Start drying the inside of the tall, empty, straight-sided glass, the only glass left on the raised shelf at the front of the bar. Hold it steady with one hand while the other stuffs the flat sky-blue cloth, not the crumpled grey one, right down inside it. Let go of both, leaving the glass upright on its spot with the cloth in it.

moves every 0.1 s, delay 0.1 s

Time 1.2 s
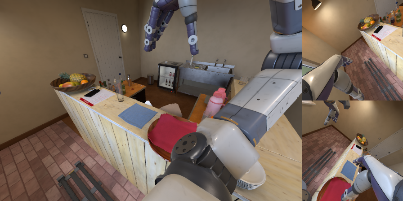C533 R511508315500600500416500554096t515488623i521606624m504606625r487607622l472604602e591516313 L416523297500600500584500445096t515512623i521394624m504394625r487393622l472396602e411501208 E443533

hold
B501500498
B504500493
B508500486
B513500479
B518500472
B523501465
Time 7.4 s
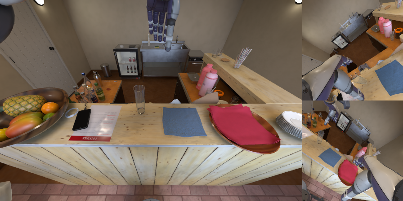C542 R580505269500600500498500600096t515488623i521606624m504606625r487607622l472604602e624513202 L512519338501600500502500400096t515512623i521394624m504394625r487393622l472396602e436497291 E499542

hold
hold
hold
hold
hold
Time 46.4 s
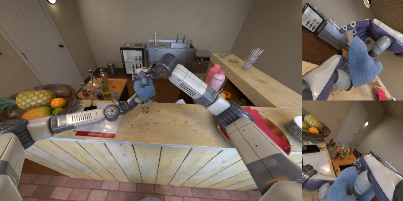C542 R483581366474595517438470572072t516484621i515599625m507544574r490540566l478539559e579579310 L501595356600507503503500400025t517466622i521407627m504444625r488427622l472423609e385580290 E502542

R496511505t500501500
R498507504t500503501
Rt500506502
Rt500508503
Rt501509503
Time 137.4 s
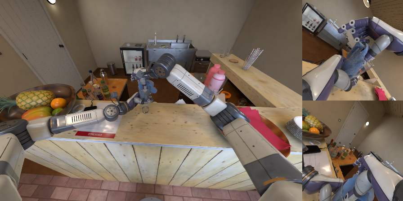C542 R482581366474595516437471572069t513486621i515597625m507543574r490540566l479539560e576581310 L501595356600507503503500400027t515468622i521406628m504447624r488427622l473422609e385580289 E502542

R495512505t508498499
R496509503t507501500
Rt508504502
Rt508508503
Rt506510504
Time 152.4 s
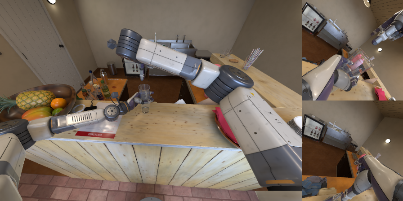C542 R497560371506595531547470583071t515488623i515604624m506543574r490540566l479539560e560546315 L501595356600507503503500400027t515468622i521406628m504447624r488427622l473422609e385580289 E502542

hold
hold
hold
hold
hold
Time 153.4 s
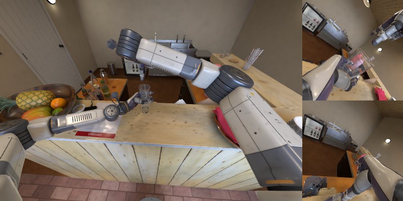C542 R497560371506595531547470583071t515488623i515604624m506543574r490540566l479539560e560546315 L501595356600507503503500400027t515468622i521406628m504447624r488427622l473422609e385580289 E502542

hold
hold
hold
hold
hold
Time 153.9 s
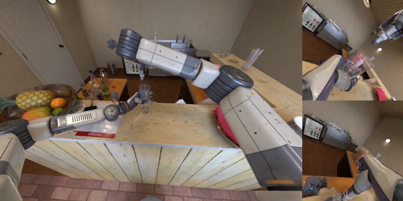C542 R497560371506595531547470583071t515488623i515604624m506543574r490540566l479539560e560546315 L501595356600507503503500400027t515468622i521406628m504447624r488427622l473422609e385580289 E502542

hold
hold
hold
hold
R501501512497493499500t500504501i500497501e506494499
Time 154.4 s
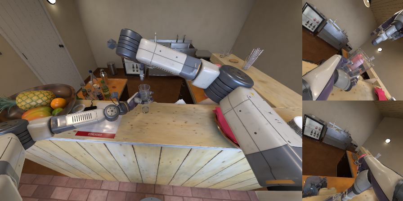C542 R497560371506595531547470583071t515488623i515604624m506543574r490540566l479539560e560546315 L501595356600507503503500400027t515468622i521406628m504447624r488427622l473422609e385580289 E502542

R503502524494487499500t500510501i500495501e511489498
R505502532492483499500t500510501i500495501e513492498
R504502532492483499500t500511500i500491500e507497499
R503502532492482499500t500505500i500494499
R502502532492482499500t500510500
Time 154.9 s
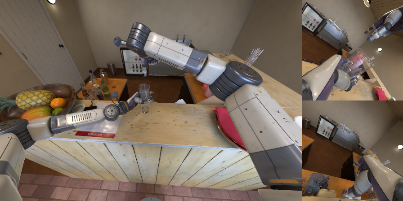C542 R498561381503597523530477593055t515499624i515595627m506543574r490540566l479539560e563543314 L501595356600507503503500400027t515468622i521406628m504447624r488427622l473422609e385580289 E502542

R502504531492482499500t500506500i500493499
R502508530492483499500t500505500i500492500
R502513528493483499500t500504500i500496500
R502518527493482499500t500504500i500495500
R502524525493482499500t500504500i500496500
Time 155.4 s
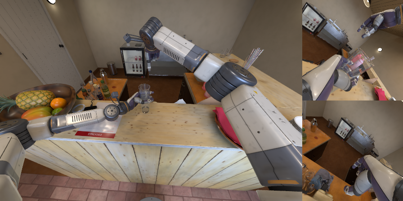C542 R499564395500600509501491600040t515508624i515584626m506543574r490540566l479540560e559544315 L501595356600507503503500400027t515468622i521406628m504447624r488427622l473422609e385580289 E502542

R501527522493484499500t500504500i500496500
R500520515496489500500t500501500
Rt501507499i501492499m500500499r500501499l500500499
Rt500502500i500497500m500501500r500501500l500499500
Rt500508499i500492499m500500498r500500498l500500499
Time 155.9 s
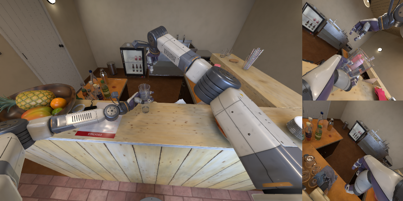C542 R499574403500600500479500598032t515513624i515578625m506543574r490540566l479540559e552547315 L501595356600507503503500400027t515468622i521406628m504447624r488427622l473422609e385580289 E502542

Rt499498500i499504500m500500501r500500501l500500501
R506497495500499500500i500504500 Lt501493498i500502500l499500500
R518491486500498500500m500500501r500500501 Lt501500500i500499500m500501500l500500501
R529486478500497500500e549502499 Lt500502500i500498500m500498500r500498500l500498500
R535484473499496500500e552500496 Lt500503500m500495500r500495500l500496500
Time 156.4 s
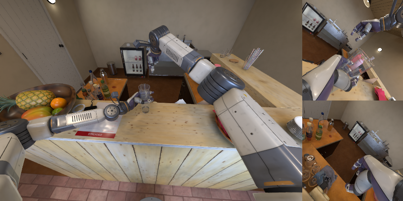C542 R502572401500600500478500598031t515515624i515578625m506543574r490540566l479539560e558548315 L501595356600506503503500400028t516470623i521406628m504447624r488427622l472422610e386580289 E502542

R534484472499496500500 Lt499516501i500496499m500480502r500487500l500490499
R532484473499496500500 Lt500532501i500493498m500461501r500479500l498479495
R530486473499496500500 Lt500532501i500491497m500465502r500481500l499480493
R529488471499496500500 Lt500520500i500494498r500487500l501487494
R527492467499496500500 Lt500508500m500488499r500493500l501498499
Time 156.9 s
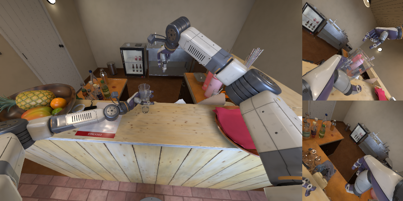C542 R518565388501600501472500596032t515514624i515579625m506543574r490540566l479539560e580548312 L501595356600507503503500400078t515498625i521398625m504412626r488406622l471401605e385580289 E502542

R525494464499496500500 Li500499500
R522497462499497500500
R520499461499497500500e536504482
R518501460499497500500 L496500500
R519501459499496500500 L490499500
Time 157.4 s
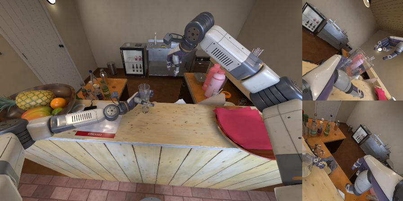C542 R529562371500600501467499594032t515514624i515579625m506543574r490540566l479539560e598551305 L501595356600507503503500400094t515506625i521394624m504400625r487400622l472399604e385580289 E502542

R519501459499496500500 L481497499
R519500460499497500500 L472494499
R518501460499497500500 L466492499i500502501
R518501459499497500500 L464491500i500505501
R518501459499496500500 L468488500503503502500
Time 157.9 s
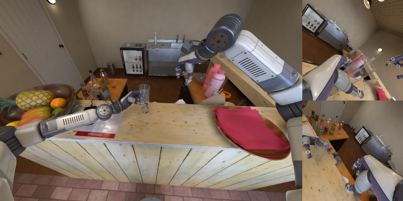C542 R539563352501600501462500592032t515514624i515579625m506543574r490540566l479539560e613554295 L491593356600507503503500400094t515507625i521395624m504400625r487400622l472399604e379582281 E502542

R518500460499496500500 L473483501507507506500e496522478
R519501460499497500500e525500471 L476480502510511509500e500517487
R519501461499497500500 L477478502511513511500e501508495
R515500469 L479480502512513511500e502504500
R508500483 L481481503512513511500
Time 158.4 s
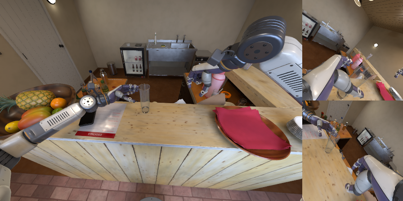C542 R548563332501600501457500590032t515514624i515579625m506543574r490540566l479539560e626555282 L478585356598518492490511401092t515507625i521400625m504400625r487399622l472399604e377589272 E502542

R502500495 L485483505512513511500
L487486509512513511500
L490488511512513511500
L493490510511513511500
L494489510512513511500
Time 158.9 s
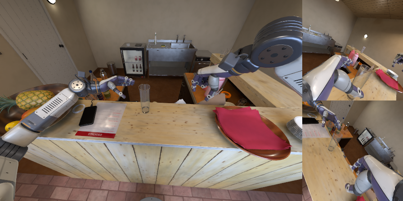C542 R550563327501600500456500590032t515514624i515579625m506543574r490540566l479539560e628555278 L470578358589539477465526410092t515507625i521400625m504400625r487399622l472399604e380588278 E502542

L494489509512513512500
L494489510512513511500
L494490510511513511500
L494491510511512511500
L495490510512512512500
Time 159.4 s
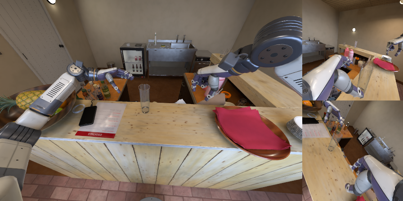C542 R550563328501600500456500590032t515514624i515579625m506543574r490540566l479539560e628555278 L466574362573560469441533426092t515507625i521400625m504400625r487399622l472399604e387583290 E502542

L495490509512513512500
L496490509512513511500
L497492508512513511500
L498493508512513512500
L499495508512513512500
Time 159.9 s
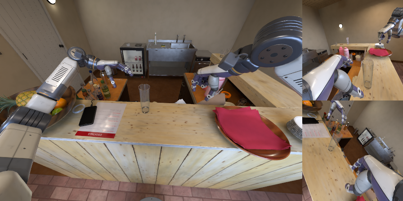C542 R550563328501600500456500590032t515514624i515579625m506543574r490540566l479539560e628555278 L463570367553579469421533448092t515507625i521400625m504400625r487399622l472399604e395574301 E502542

L500496507511512511500
L501496507512512511500
L501496506512513512500e513475511
L501497506512513512500e512474510
L500497506512513511500
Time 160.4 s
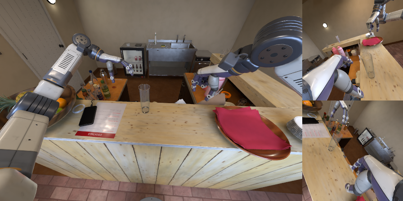C542 R550563328501600500456501590032t515514624i515579625m506543574r490540566l479539560e628555278 L462569370530592477407524472092t515507625i521400625m504400625r487399622l472399604e403564308 E502542

L501497506512513511500
L501497506512513511500
L501497506511512511500
L501497506511512511500
L500497505509510509500
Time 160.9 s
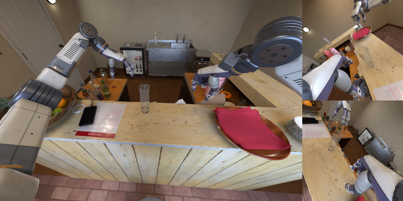C542 R550563328501600500456501590032t515514624i515579625m506543574r490540566l479539560e628555278 L462568374509599492400509497092t515507625i521400625m504400625r487399622l472399604e409555311 E502542

L500499503506506505500
L500500501502502502500
hold
hold
L499500500
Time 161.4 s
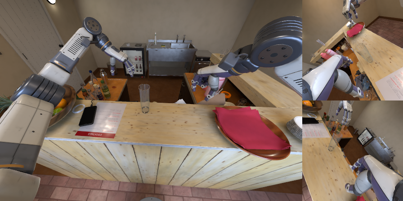C542 R550563328501600500456500590032t515514624i515579625m506543574r490540566l479539560e628555278 L461567376500600500400500507092t515507625i521400625m504400625r487399622l472399604e412552313 E502542

hold
L499500499 B500500499
L498500499500499500500 B500501498
L497500499 B500501497
L496500499500499500500 B500501496
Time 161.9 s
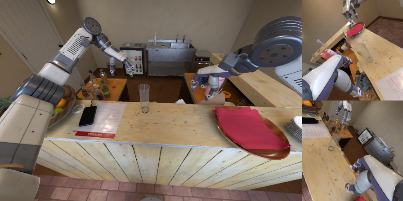C542 R550563328501600500456500590032t515514624i515579625m506543574r490540566l479539560e628555278 L461567375500600500400500506092t515507625i521400625m504400625r487399622l472399604e411552312 E502542

L495501499500499500500 B500501495
L495500498500499500500 B500501494
L495500498500499500500 B500502493
L494500497500498500500 B500502493
L492500497 B500502492
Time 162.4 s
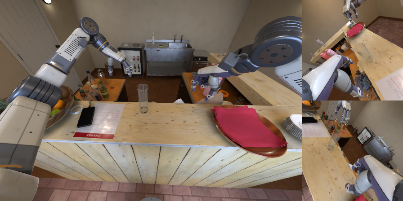C542 R550563328501600500456500590032t515514624i515579625m506543574r490540566l479539560e628555278 L459567375500600500400500504092t515507625i521400625m504400625r487399622l472399604e409553311 E502542

L490500497500498500500 B500502491
L491500497500498500500 B500503490
L491500497500497500500 B500503489
L490500496 B499503488
L489500496500497500500 B499503488
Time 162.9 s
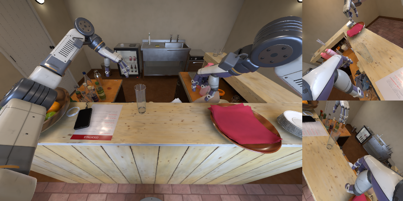C542 R550563328501600500456500590032t515514624i515579625m506543574r490540566l479539560e628555278 L454567373500600500400500501092t515507625i521400625m504400625r487399622l472399604e405554309 E502542

L488500494500497500500 B500503487
L487500495500497500500 B500504486
L487501495500497500500 B500504485
L486500495500497500500 B500504485
L486500494500497500500 B500504484
